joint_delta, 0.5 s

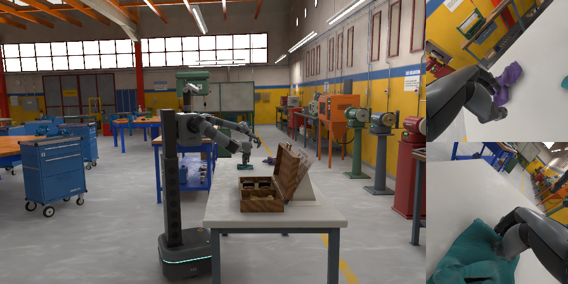R joints 44 38 -63 98 62 -47 -9, 539 22 817, 1 2 -100, 34 94 2, 7, tips 17 38 121, 25 62 124, 6 61 123, -13 40 59. L joints 70 60 -77 91 76 -38 17, 692 151 952, 4 -3 -100, -82 57 -5, 39, tips 17 -19 124, 26 -75 125, 6 -75 125, -13 -40 67. Torso joints 671. Base. Camera -480 -2454 1429, 28 95 -15, 96 -29 -3

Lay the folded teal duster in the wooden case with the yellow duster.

R502497500496501500499510t500492503i500501500m500502501r500500507 L500499500499501500499501t500500500i500500500m500500500r500500500 B500500500
